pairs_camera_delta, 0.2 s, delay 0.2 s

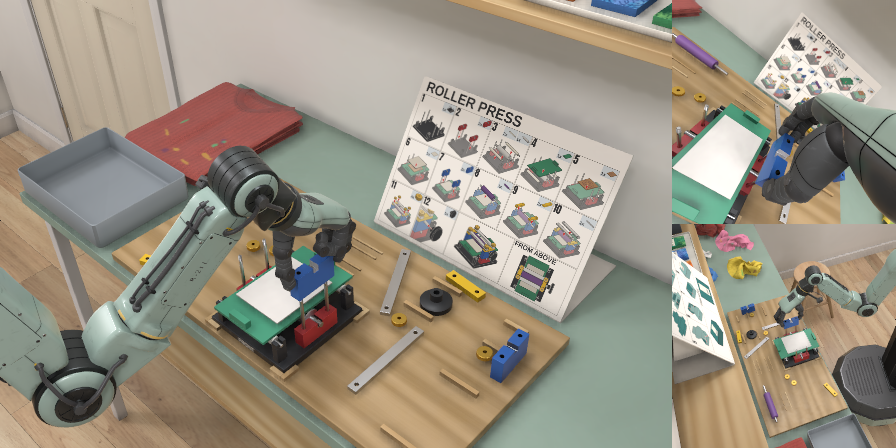R -38 61 1178, 3 78 62, 69 -47 56, 73, tips 19 10 149, 31 103 150, 8 103 150, -13 51 68. Base. Camera 965, -4 -78 -62

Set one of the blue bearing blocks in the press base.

position x=+0 y=+11 z=+8 rotation rx=+0.0 ry=+0.1 rz=+0.0 grip=-15 thumb thumb_x=+1 thumb_y=+11 thumb_z=+0 index index_x=-1 index_y=-6 index_z=+0 middle middle_x=+0 middle_y=-6 middle_z=-1 ring ring_x=+0 ring_y=+0 ring_z=+0 | base forward=+0 left=+0 turn_left=+0.0
